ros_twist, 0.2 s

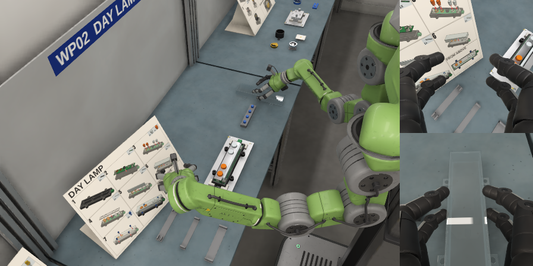R 523 -501 42, 73 0 -68, 0 -100 0, 43, tips 18 -30 146, 18 29 147, -18 35 147, -18 -35 147. L 586 217 240, 48 -59 -65, -77 -63 0, 60, tips 18 38 147, 18 -38 147, -18 -38 146, -18 38 146. Base. Camera 196 787 1172, 31 -60 -74, -91 -41 -5

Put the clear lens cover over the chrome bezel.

right_twist: {linear: {x: 0.000, y: 0.030, z: 0.137}, angular: {x: 0.01, y: 0.01, z: 0.13}}
right_gripper: {position: 0.044}
right_thumb: {thumb_x: 0.000, thumb_y: 0.000, thumb_z: 0.000}
right_index: {index_x: 0.000, index_y: 0.000, index_z: 0.000}
right_middle: {middle_x: 0.000, middle_y: -0.011, middle_z: -0.003}
right_ring: {ring_x: 0.000, ring_y: 0.010, ring_z: -0.004}
left_twist: {linear: {x: 0.000, y: 0.000, z: 0.000}, angular: {x: 0.00, y: 0.00, z: 0.00}}
left_gripper: {position: 0.060}
left_thumb: {thumb_x: 0.000, thumb_y: 0.000, thumb_z: 0.000}
left_index: {index_x: 0.000, index_y: 0.000, index_z: 0.000}
left_middle: {middle_x: 0.000, middle_y: 0.000, middle_z: 0.000}
left_ring: {ring_x: 0.000, ring_y: 0.000, ring_z: 0.000}
cmd_vel: {linear: {x: 0.000, y: 0.000}, angular: {z: 0.00}}
